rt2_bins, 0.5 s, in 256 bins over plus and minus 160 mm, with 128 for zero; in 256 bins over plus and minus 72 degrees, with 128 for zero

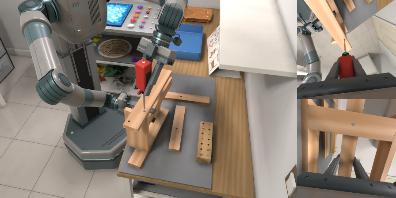R 661 -99 949, 94 33 0, 0 0 100, 50. L 707 -207 1213, 2 -57 -82, 100 3 0, 42. Base. Camera 1176 -662 1818, -49 51 -71, 73 68 -1

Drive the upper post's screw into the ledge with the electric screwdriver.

0 128 128 128 128 128 128 176 128 128 126 128 128 128 192 128 128 128
